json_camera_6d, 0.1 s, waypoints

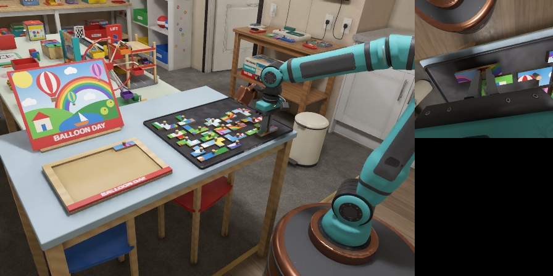R 234 -40 1292, -6 86 50, -77 28 -57, 11. Camera 1422, 6 -86 -50
{"arm": {"position": [0.234, -0.040, 1.292], "rotation": [0.630, 0.424, -0.651, -0.774, 0.280, -0.567], "gripper": 0.011}}

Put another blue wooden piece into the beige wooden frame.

{"arm": {"position": [0.193, -0.067, 1.254], "rotation": [0.737, 0.378, -0.560, -0.673, 0.339, -0.657], "gripper": 0.000}}
